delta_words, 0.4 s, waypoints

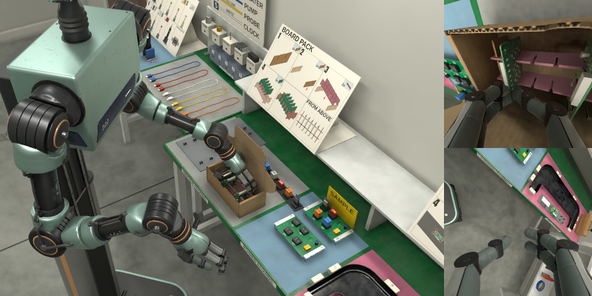R -23 1050 733, 49 87 2, 83 -46 -31, 20, tips 0 -19 145, 12 18 146, -12 18 146. L 94 1286 1231, 50 85 -19, -37 41 84, 0, tips 0 0 142, 12 -13 148, -12 -13 148. Base. Camera 1341, 0 67 75, 100 0 0

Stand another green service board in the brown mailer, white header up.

R right 0 tipaway 0 open 1t500500500i500500500m500500500 L right 0 open 13t500513505i500494500m500496500 B500500500
